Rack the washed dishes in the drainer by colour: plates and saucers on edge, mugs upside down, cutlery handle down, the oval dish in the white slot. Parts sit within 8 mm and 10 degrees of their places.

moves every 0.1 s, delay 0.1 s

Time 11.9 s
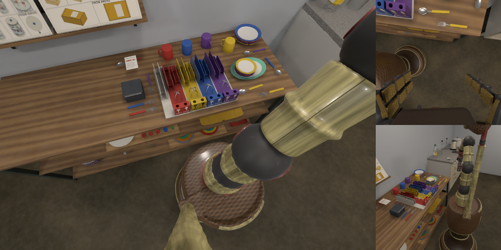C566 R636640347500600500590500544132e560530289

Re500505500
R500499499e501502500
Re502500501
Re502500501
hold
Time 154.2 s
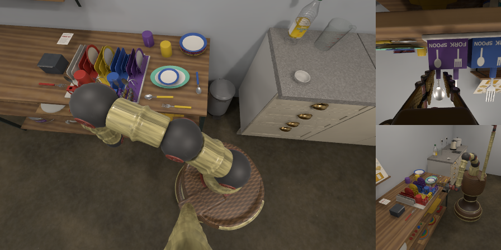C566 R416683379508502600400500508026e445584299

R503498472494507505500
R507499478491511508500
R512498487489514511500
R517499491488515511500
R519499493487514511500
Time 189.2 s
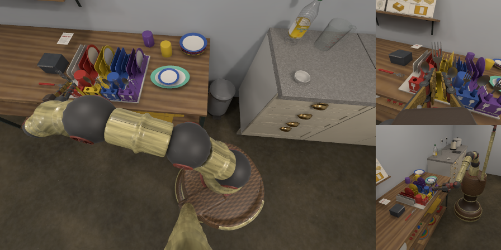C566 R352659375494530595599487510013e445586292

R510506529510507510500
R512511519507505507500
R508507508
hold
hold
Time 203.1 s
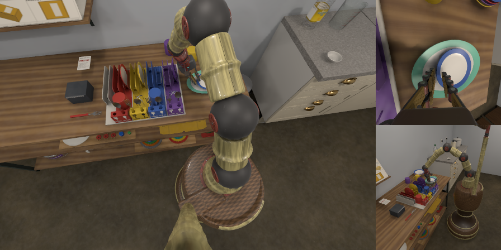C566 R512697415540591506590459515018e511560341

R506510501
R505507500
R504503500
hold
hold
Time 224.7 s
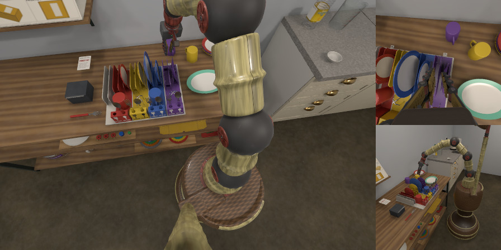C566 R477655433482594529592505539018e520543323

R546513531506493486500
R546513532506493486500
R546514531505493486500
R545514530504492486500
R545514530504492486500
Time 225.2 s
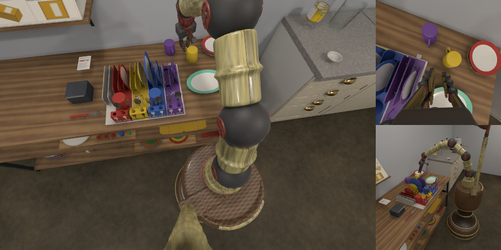C566 R499662449499594535584481551018e522549333

R545515531504492486500
R544516531503493486500
R543518531502493486500
R542520530502493485500
R540523529502492485500
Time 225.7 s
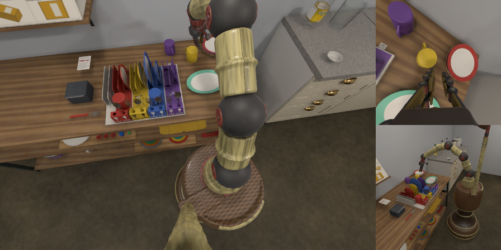C567 R521671465516590540570461560018e525559345

R533529526502492486500
R525537522502493486500
R512544515502493487500
R501543509502494488500
R497527503502496492500
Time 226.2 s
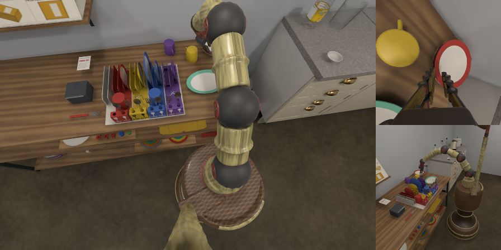C567 R531691475531584544551446567018e524575356

R497510499
Re497502508
hold
hold
hold
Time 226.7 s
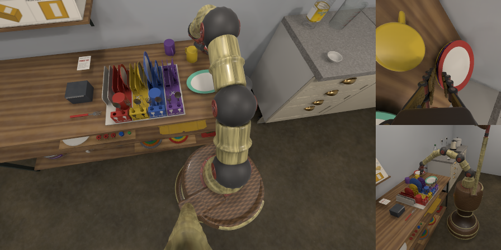C567 R531694475532583546549444567018e523576358

hold
hold
R499498498
R498498498
hold
hold
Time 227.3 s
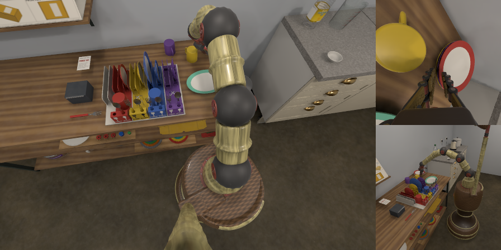C567 R531694475532583546549444567018e523576358

R500498498
hold
R502501500
R505507503499500500500
R507512505
R506511505
R502506502
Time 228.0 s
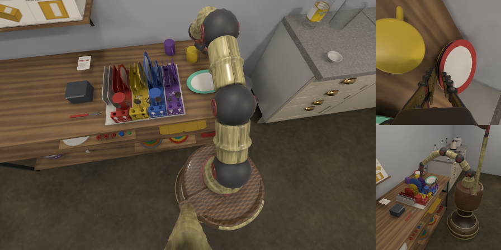C567 R533698477532584544549445568018e524580360

R498501496
R495501491
R494500490
R495497493
R499492498
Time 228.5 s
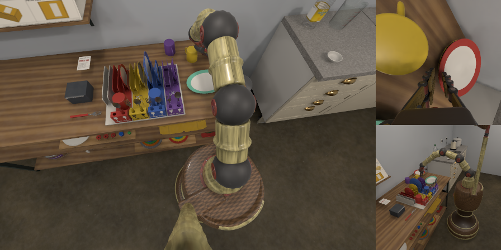C567 R531698475533583545549444567018e523579359

R502492502
R504497504
R504502503
hold
hold
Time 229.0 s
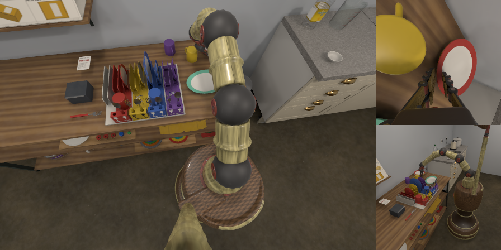C567 R533698476532583545549445568018e524580360

hold
hold
R499498499500500500482
hold
R500498499
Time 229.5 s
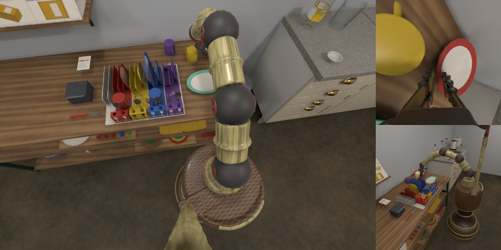C567 R532698476532583545549445568018e524580360

hold
hold
hold
hold
hold
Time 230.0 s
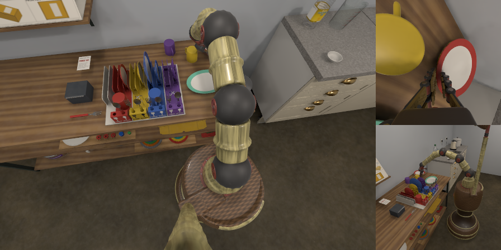C567 R533698477533583545549445567011e524579360

hold
R499499498500499500500
R500495499
R500486499
R502474501
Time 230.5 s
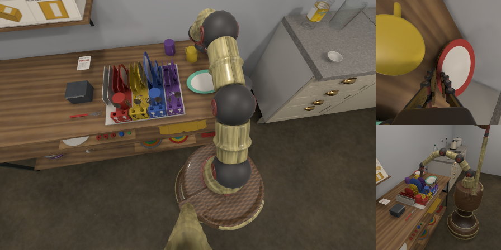C567 R533696477533582546548443567009e523578359

R504465504
R506461506
R507457509
R507457509499500500500
R507457509
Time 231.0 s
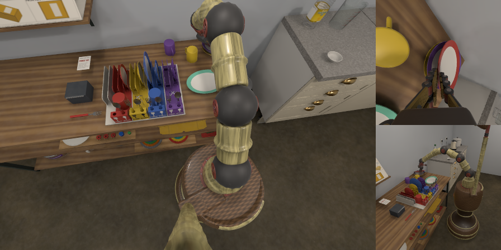C567 R535681480533582546548443567004e525572357

R499459504
R484461495501500500500
R467461486
R456463480
R453464479501502502500
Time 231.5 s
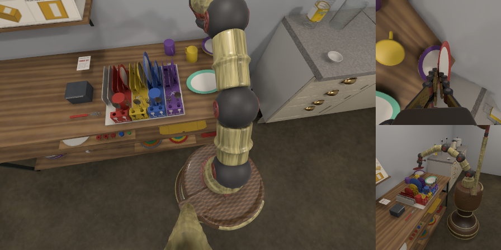C567 R528660478533583546548444567003e522562349

R453467479502504505500
R453467479502506507500
R453467478502506508500
R452467479502506508500
R452469479502506508500
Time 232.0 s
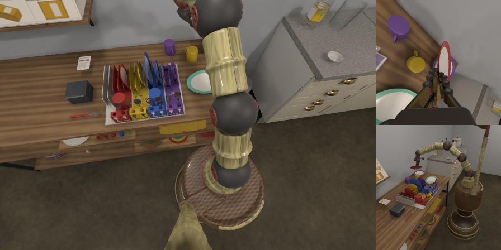C567 R507646469529585545557447563003e516556341

R451470479502506508500
R450471480501506509500
R450470480501506510500
R450471480501506510500
R450472480501506510500
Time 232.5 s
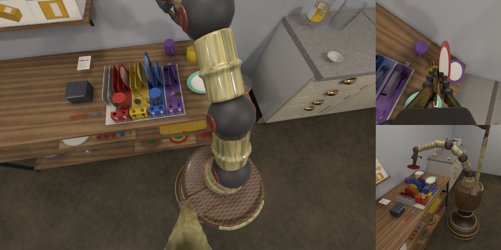C567 R482631459521588543571456555003e510550334

R449473481500506510500
R449474481499505511500
R450475481498505511500
R450474481498505511500
R449474481498505511500
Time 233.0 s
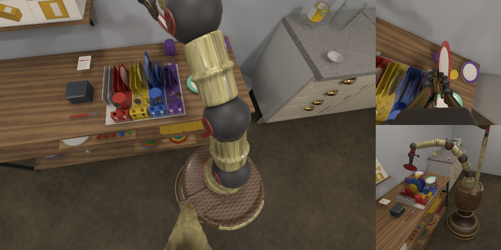C567 R456619449509591540583471548003e503549330

R449475482497505512500
R449477481497505512500
R449478480496506513500
R448480478496506513500
R448483477495505513500
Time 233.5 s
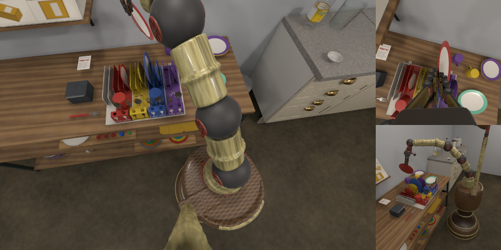C567 R427606438492594533592493540003e494553330

R448487475494505513500
R450494472494505513500
R453503469494505513500
R461515466493505513500
R473529465493506513500
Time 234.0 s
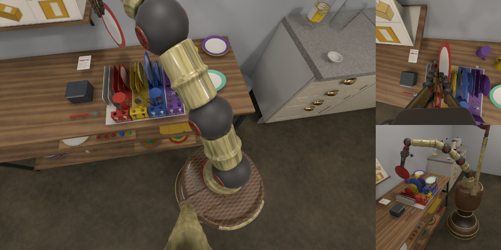C567 R402604424475594524594517531003e488554327

R484541466494505511500
R492547467496503506500
R495547472498501503500
R497546479
R500536487499500500500
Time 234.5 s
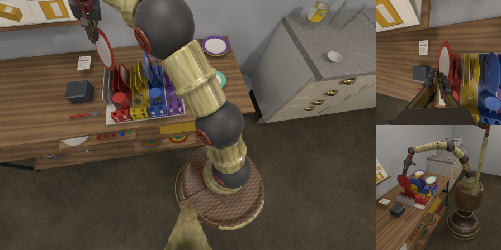C566 R393626409464591519592531524003e491549320

R502517494
R502503498
hold
hold
hold
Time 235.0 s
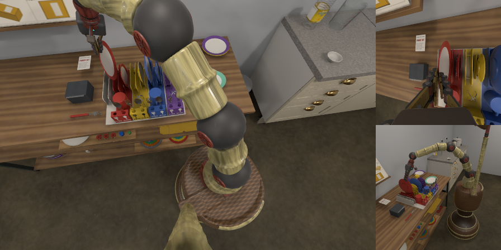C566 R393634406465592518592531523003e490550320

hold
R503497500
R503497500
hold
R502498500
hold
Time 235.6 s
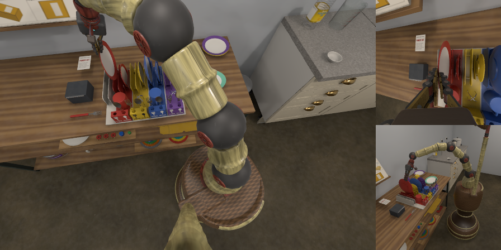C566 R394634407465592518592531523003e491550320

hold
R500503501500500502500
R499511502500499503500
R502519502500499503500
R504521501
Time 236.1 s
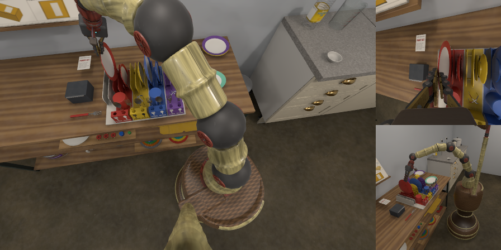C566 R393639408462591518591533524003e490551321

R506521500
R506522499
R505523499
R503524499
R501520499
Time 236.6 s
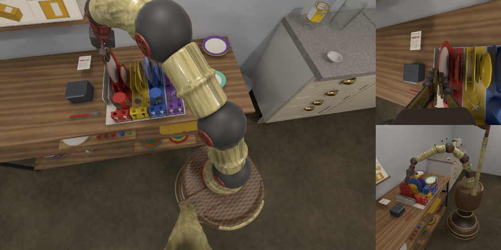C566 R395652408462591518591534524003e489553323

R500514499
R500505499
hold
hold
hold
hold
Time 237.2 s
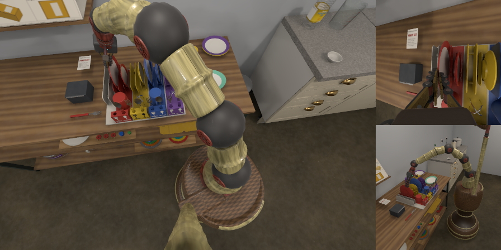C566 R394656408462591518591534524003e488555324

R501498500500500500512
hold
hold
hold
R502498499
hold
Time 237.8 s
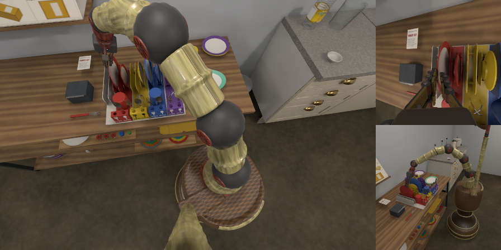C566 R394656408462591518591534524016e488555324

hold
hold
R504493498
R509481496
R519473501503499499500
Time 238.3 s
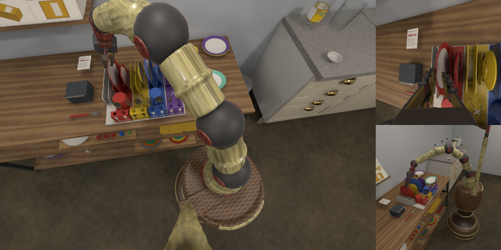C566 R395655407462591518591534524018e490553322

R533473513507497495500
R544480525509495491500
R548484532510494488500
R548487534511495488500
R548487534511495488500
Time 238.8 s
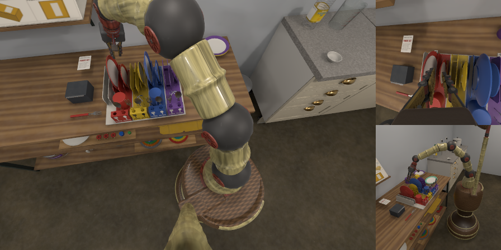C566 R413645418471592527592519534018e497548321

R549489532511495488500
R551492531511496487500
R552497529510496487500
R553501528509497488500
R554504525508497488500
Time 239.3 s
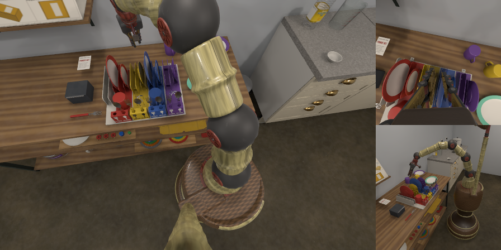C566 R437642434487590542590493543018e503546322

R555507523507497488500
R555510521506497488500
R555513520505497488500
R555515519504497488500
R555516518503497488500
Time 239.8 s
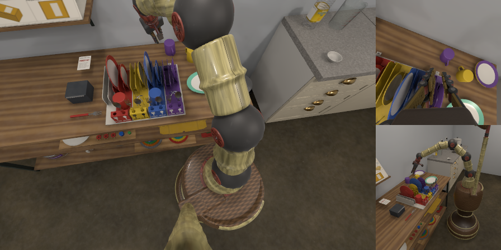C566 R461646444500586550585473546018e508547324

R555518516502497489500
R555519515501497489500
R555520514500497489500
R553521514499497489500
R553522513498496489500
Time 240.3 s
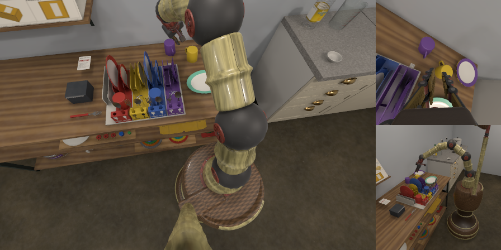C566 R488656453513584553575457550018e514549329

R552523513498496490500
R552523514497496490500
R551524514496496490500
R550525515496495490500
R548528516496495490500
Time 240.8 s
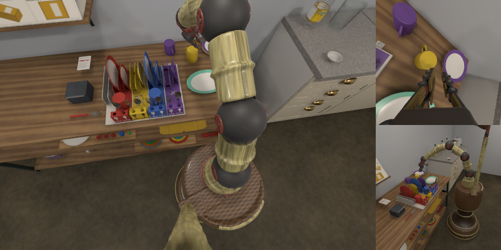C566 R517669461525583549561447559018e521557341

R542531517495495491500
R532537520495496492500
R518541521497497494500
R503544521499498496500
R495536516
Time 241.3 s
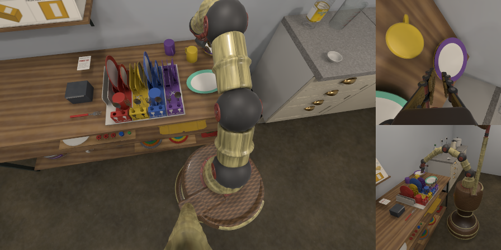C567 R533688471532583545549445567018e524573355

R494519508
hold
hold
hold
hold
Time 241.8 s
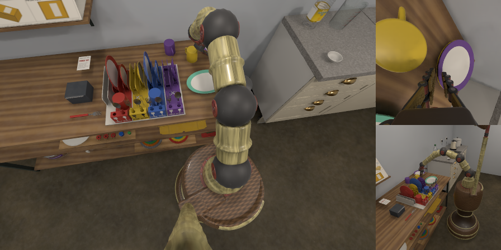C567 R532695475533583546549444567018e523577358

hold
R498499499
hold
R498498498
R499498499
